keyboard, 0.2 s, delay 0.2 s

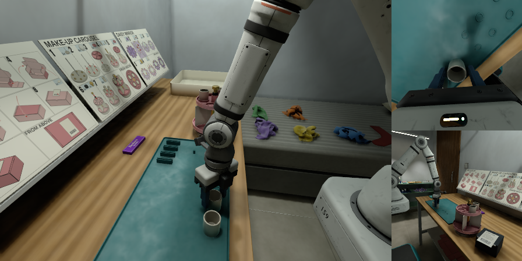R 62 441 389, 0 100 0, 81 0 59, 56. Camera 483, 1 50 87, 100 -2 0

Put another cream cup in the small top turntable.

> x52
